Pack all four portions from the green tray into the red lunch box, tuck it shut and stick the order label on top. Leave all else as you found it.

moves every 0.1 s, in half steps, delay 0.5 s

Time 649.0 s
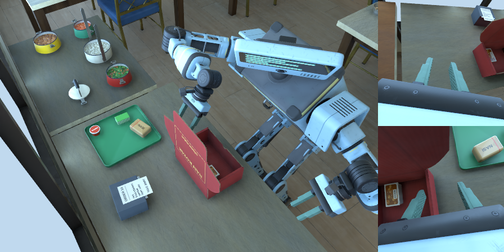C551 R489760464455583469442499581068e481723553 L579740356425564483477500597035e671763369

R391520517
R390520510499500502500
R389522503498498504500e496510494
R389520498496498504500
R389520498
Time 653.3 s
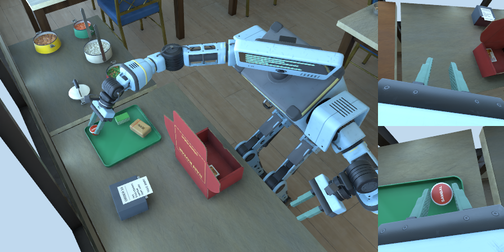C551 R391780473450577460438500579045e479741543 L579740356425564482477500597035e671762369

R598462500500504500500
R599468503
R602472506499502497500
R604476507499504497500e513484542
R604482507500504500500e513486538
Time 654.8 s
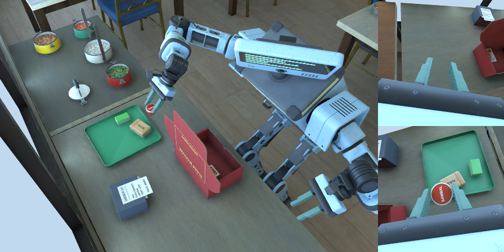C551 R463755477446576464445500583045e485726572 L579740356425564482477500597035e671762369

R570508419e495480381
R559508413e503484383
R551508407e510488386
R544506403e519494386
R534500401e524492398
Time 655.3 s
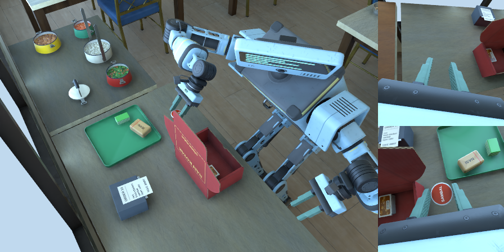C551 R488756464446577465446500584045e482720551 L579741356425564482477500597035e671762369

R526496403497498501500
R514498440
R504498479
R498498499
hold
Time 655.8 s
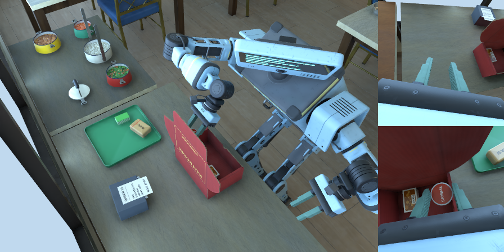C551 R501757440446577466446499584045e486716521 L579740356426564482477500597035e671762369

R500506500
R495532497
R489560495
R486574493
R488572492
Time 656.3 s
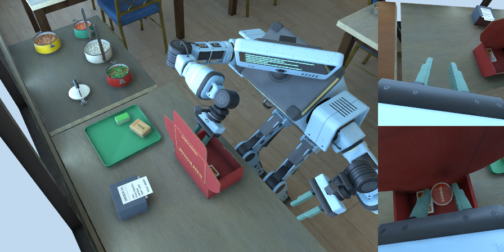C551 R503757432446577465445500584045e488716514 L579740356425564482477500597035e671762369

R492564494e496532496
R494554495e499526493
R495544497e500518496
R496536498e500516496
R498532499e500516496
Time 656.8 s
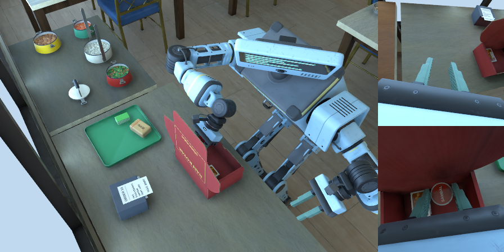C551 R500771430446577465445500584045e486725513 L579741356425564482477500597035e671763369

R498532499500500500511e500518496
R498516499e498514499
Re501506498
hold
hold
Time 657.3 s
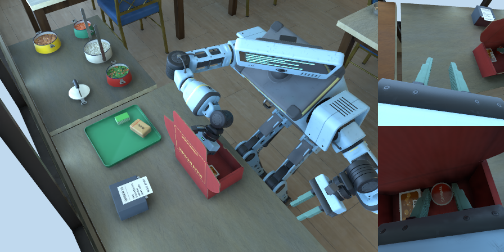C551 R499784429446577465445500584045e486730512 L579741356425564483477500597035e671763369

hold
hold
hold
R500472500
R500444500
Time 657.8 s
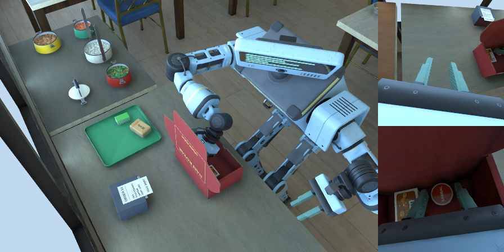C551 R499786429446577465445500584056e486732511 L579740356425564482477500597035e671762369

R504424504
R510416507
R517410515504494497500e504446518 Le498500499
R521412529507486495503
R512426548508478493500
R496446565511470492503
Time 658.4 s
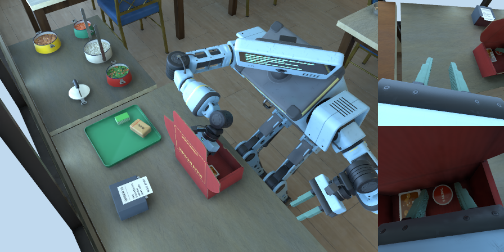C551 R499778429446576465445500584056e486727513 L579740356425564482477500597035e671762369

R479466577513466491500
R466476581514466494505
R452486583513466496500
R445492584513466496504
R435500581514466494500e504522609
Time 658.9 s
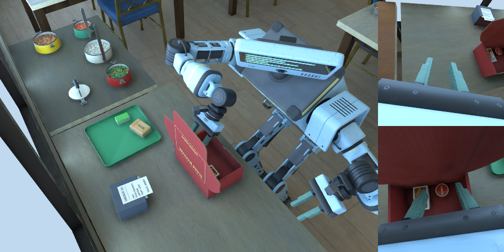C551 R503756438454580462435498576062e484716525 L579741356425564483477500597035e671763369

R428506578515466496503
R420510570515466496500
R415514563513466496504
R410518555513466497500
R406522549513466497503
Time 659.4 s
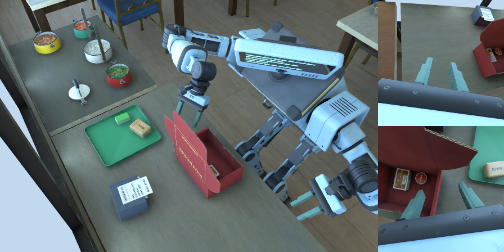C551 R491751460470587460414494551071e482721555 L579740356425564483477500597035e671763369

R403524541513466497500
R404526535514464498503e496508491
R406528531514464498500e492502476
R407528530513464497500
R411532530512464499500
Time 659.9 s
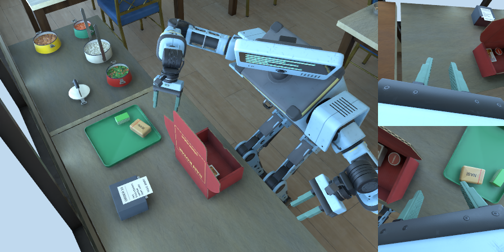C551 R469754476485592464403493522081e484728569 L579740356425564482477500597035e671763369

R414532529512464499500
R419532527513464500500
R425532525513464500500
R432532524512466499500
R438530525510466498500
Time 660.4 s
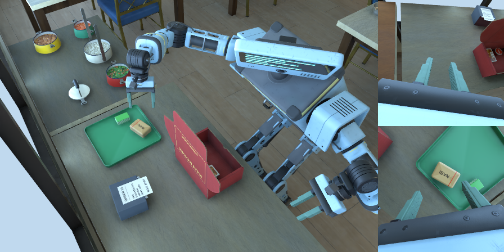C551 R443761485499596473401495488084e482730563 L579740356425564482477500597035e671763369

R461518516507478499500
R484506505504490502500
R497500501
hold
R501502498502502501497
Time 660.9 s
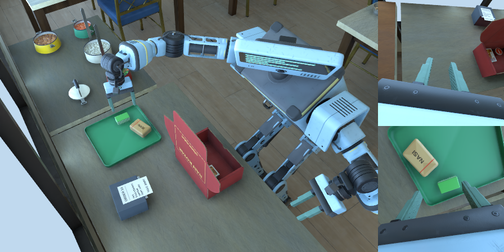C551 R423770492507598483410500457084e480731544 L579740356425564482477500597035e671763369

R504524496502502501496
R509550491500502500500
R509562491
R506554492500502500497
R505546494
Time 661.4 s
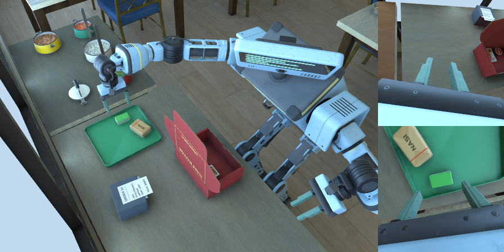C551 R419772494508599486413500450084e480731540 L579740356425564482477500597035e671763369

R503542495500500500497
R501528498
R501510498
hold
R500500500500500500497
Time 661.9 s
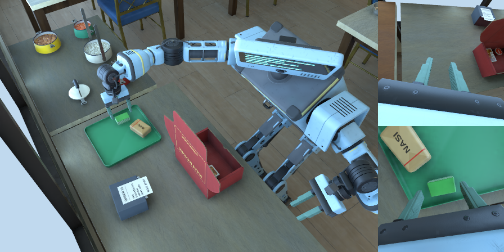C551 R421784492508599487412500452077e479737544 L579740356425564482477500597035e671763369

R500500500500500500496
R500500500500500500497
hold
R500500500500500500497
R500500500
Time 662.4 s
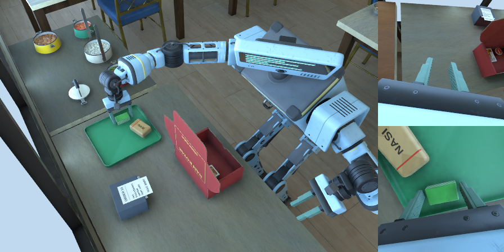C551 R421789491508599487412500452071e479739544 L579740356425564482477500597035e671763369

R500500500500500500497
hold
R500500500500500500497
hold
hold
